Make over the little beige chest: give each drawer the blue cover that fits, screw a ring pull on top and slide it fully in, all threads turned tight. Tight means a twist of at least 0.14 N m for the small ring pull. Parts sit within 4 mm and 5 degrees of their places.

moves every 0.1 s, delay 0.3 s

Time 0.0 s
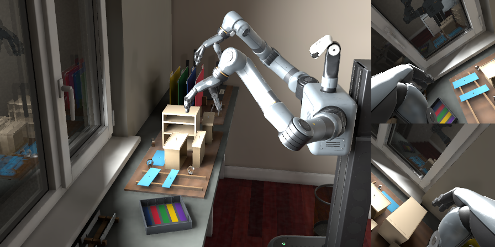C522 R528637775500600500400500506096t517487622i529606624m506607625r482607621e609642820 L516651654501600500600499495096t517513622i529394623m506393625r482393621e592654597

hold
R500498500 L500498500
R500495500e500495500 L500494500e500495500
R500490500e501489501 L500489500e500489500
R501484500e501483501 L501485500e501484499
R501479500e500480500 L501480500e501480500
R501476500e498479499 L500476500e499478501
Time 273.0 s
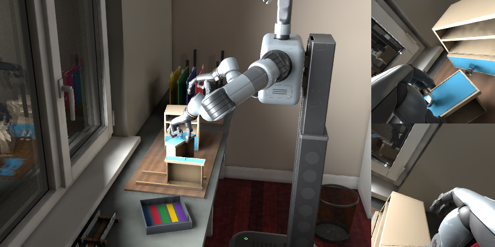C522 R515677771476596513418473550070t517503623i527590625m506590624r487540567e608681802 L494709714502600498585497447051t516486623i527419625m506418624r487458557e525633616

L498489501495475483500
L498490501496474483500
L497492500498474483500e491497513
L497495499500474483500e494497508
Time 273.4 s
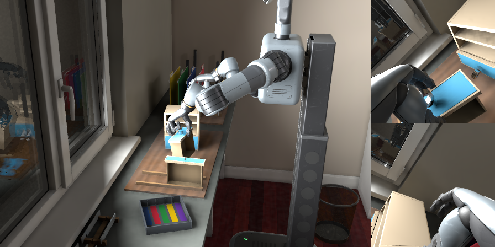C522 R515677771476596513418473550070t517503623i527590625m506590624r487540567e608681802 L494704714520598495594480471051t516486623i527419625m506418624r487458556e521632621

L497496499502474483500
L498499498504474483500
L498501498506475483500
L497503498507475484500
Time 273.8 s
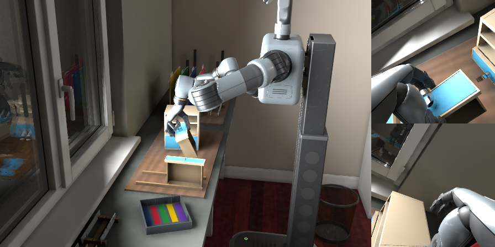C522 R515677771476596513418473550070t517503623i527590625m506590624r487540567e608681802 L494700715548588508587452513051t516486623i527419625m506418624r487458556e517631627

L497504497509474485500
L498506497510474486500
L499508497511475487500
L500510498513474488500
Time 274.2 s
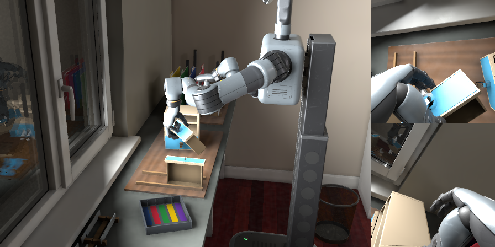C522 R515677771476596513418473550070t517503623i527590625m506590624r487540567e608681802 L494701715559574533565432535051t516486623i527418625m506418624r487458556e519634625

L499511499515474489500t506461489r500499500e519509481
L500511500515474491500
L500512500515475493500
L501512501516476494500
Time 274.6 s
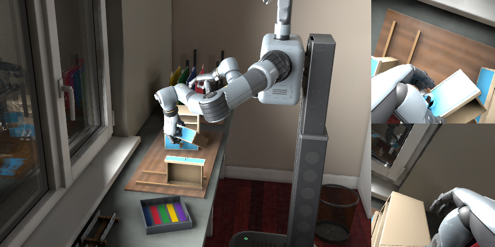C522 R515677771476596512418473550070t517503623i527590625m506590624r487540567e608681802 L493704715552553566533415542051t516485623i527418625m506418624r487458556e525638619

L501512502515477496500
L501509502512482498500
L501506502509488499500
L500503502505493499500
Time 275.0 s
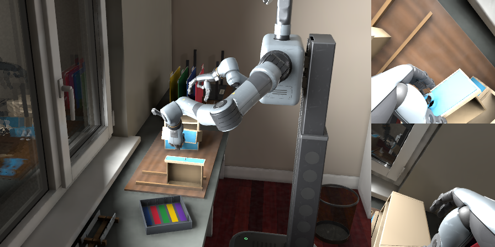C522 R515677771476596512418473550070t517503623i527590625m506590624r487540567e608681802 L492709717522527594506404526051t517486624i527418625m506418624r486457556e538645609

hold
hold
hold
L502500505500500501500
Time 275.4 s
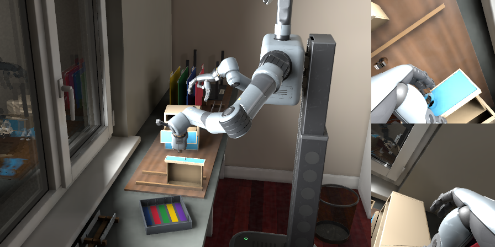C522 R515677771476596512418473550070t517503623i527590625m506590624r487540567e608681802 L491711717507516598501401516051t517486624i527418625m506418624r486457556e542647608

L503501510500500502500
L502500512
L501499510
L501500506
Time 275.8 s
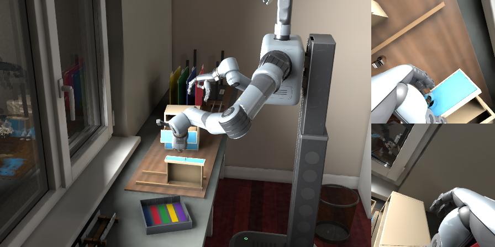C522 R515677771476596513418473550070t517503623i527590625m506590624r487540567e608681802 L492711720507516598502401516051t517486624i527418625m506418624r486457556e541648609

hold
L500499500500499500500
hold
hold
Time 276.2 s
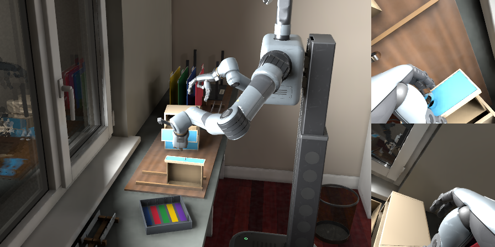C522 R515677771476596512418473550070t517503623i527590625m506590624r487540567e608681802 L492711723507517598503401516051t517486624i527418625m506418624r486457556e540649610

L500500502
L500500504
L500500505
L500499505
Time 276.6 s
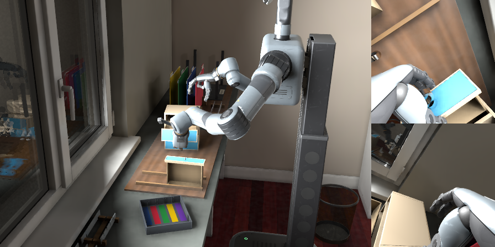C522 R515677771476596513418473550070t517503623i527590625m506590624r487540567e608681802 L492711723506517598502401517051t517486624i527418625m506418624r486457556e540650610

L500498505
L500498504
L501500503501500499500
L501501503502500499500
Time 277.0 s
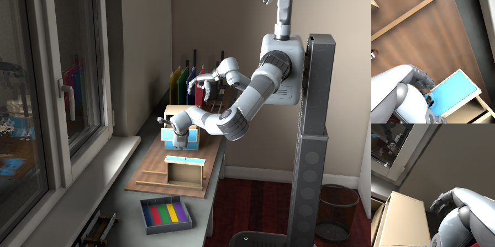C522 R515677771476596513418473550070t517503623i527590625m506590624r487540567e608681802 L492711725506517598503401517051t517486624i527418625m506418624r486457556e540651611

L501501503503499500500
L501502502503499500500t503461488m500520495
L501503502503500500500
L500503502503500500500
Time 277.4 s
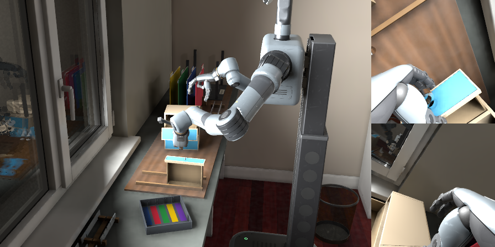C522 R515677771476596513418473550070t517503623i527590625m506590624r487540567e608681802 L492711726506514599502401514051t517486624i527418625m506418624r486457556e540652612

L500502503503500500500
L500502504503500500500
L500502504502500500500
L501502503502500500500
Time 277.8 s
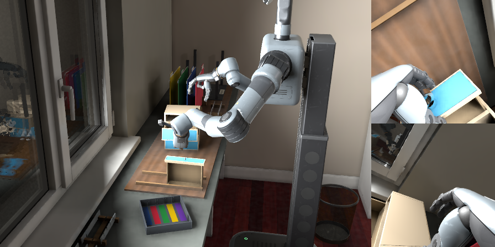C522 R515677771476596513418473550070t517503623i527590625m506590624r487540567e608681802 L492713727505511599501401511051t516486623i527418625m506418624r486457556e540653613

L501501502
hold
hold
L500501506502501500500
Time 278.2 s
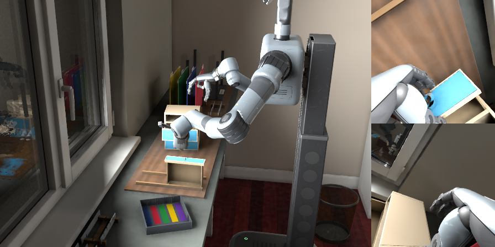C522 R515677771476596513418473550070t517503623i527590625m506590624r487540567e608681802 L493714729505507600501400507051t516486623i527418625m506418624r486457556e541655614

L499503512504502500500
L500503515504501500500e495506510
L501502515503500500500
L502501515503500500500
